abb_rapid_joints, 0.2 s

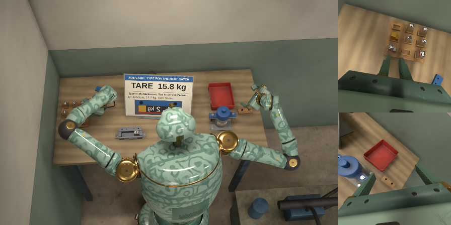R joints 117 127 -71 135 -100 83 -57, 352 -471 196, 71 10 -70, 51 -75 42, 110. L joints 134 46 -124 108 -138 119 94, 532 353 87, 11 54 -83, 98 -20 0, 23. Torso joints 209. Base. Camera -527 264 1841, 47 -16 -87, -28 -96 2
T_ROB_R: MoveAbsJ [117.2,126.6,-71.3,134.6,-100.2,83.0,-57.5], vmax, fine, tool0;
T_ROB_R: g_MoveTo 110.0;
T_ROB_L: MoveAbsJ [133.7,45.5,-124.1,107.9,-138.4,118.7,94.3], vmax, fine, tool0;
T_ROB_L: g_MoveTo 23.2;
Set_torso [208.7];
Set_base [0.0,0.0,0.0];

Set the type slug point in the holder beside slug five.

T_ROB_R: MoveAbsJ [117.2,126.6,-71.3,134.6,-100.3,83.0,-57.4], vmax, fine, tool0;
T_ROB_L: MoveAbsJ [132.6,47.1,-125.3,99.2,-139.1,114.0,87.6], vmax, fine, tool0;
Set_base [0.1,0.2,0.0];
